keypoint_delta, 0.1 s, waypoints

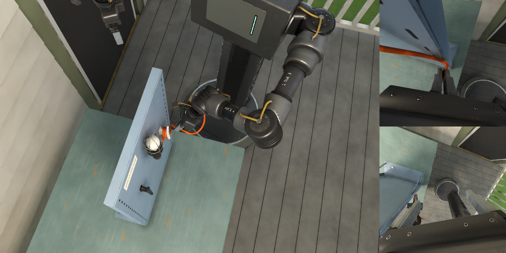R -240 878 691, 1 100 5, -27 -5 96, 110. L -45 1264 483, -51 84 -18, 14 28 95, 6. Camera 2233, 0 93 36, 100 0 0

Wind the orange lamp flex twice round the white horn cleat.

R500499501500500499500502499 L514454557501499494502503506
